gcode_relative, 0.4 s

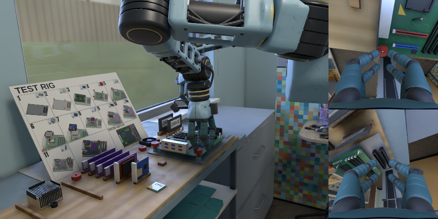R 490 -141 134, -35 14 -93, -38 -92 0, 23, tips 19 -20 131, 19 19 131, -19 19 131, -19 -19 131. L 330 116 66, -7 -1 -100, 14 -99 1, 15, tips 19 16 131, 19 -16 131, -19 -16 131, -19 15 131. Base. Camera -4 783 342, 56 -80 -22, -82 -56 -5

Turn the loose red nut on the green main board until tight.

T1 G91 G1 X0.0 Y0.0 Z0.0 A0.0 B0.0 C0.0 S23.2
T2 G91 G1 X10.6 Y-10.1 Z-0.4 A0.2 B0.0 C50.3 S3.8
T2 M100 (thumb) 0.0 -7.8 -2.9
T2 M100 (index) 0.0 13.2 -5.4
T2 M100 (middle) 0.0 11.6 -5.0
T2 M100 (ring) 0.0 -12.6 -5.0
